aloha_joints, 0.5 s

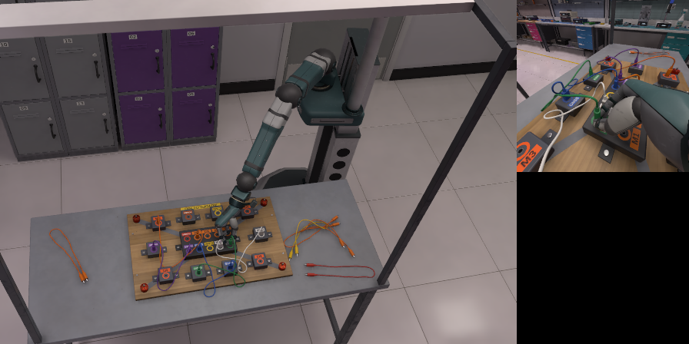R joints -56 73 59 0 57, 469 677 55, -22 59 -78, 97 24 -9, 0, tips 13 36 124, 16 57 124, 7 45 63. Torso joints 744. Base. Camera 641 1793 1846, -13 -62 -77, -99 9 10
[-0.981, 1.275, 1.037, 0.003, 0.997, 0.00, 0.013, 0.036, 0.124, 0.016, 0.057, 0.124, 0.007, 0.045, 0.063, 0.744, 0.000, 0.000, 0.000]

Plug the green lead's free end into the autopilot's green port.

[-0.983, 1.289, 1.016, 0.015, 0.999, 0.00, 0.014, 0.051, 0.119, 0.019, 0.044, 0.120, 0.007, 0.045, 0.063, 0.743, 0.000, 0.000, 0.000]
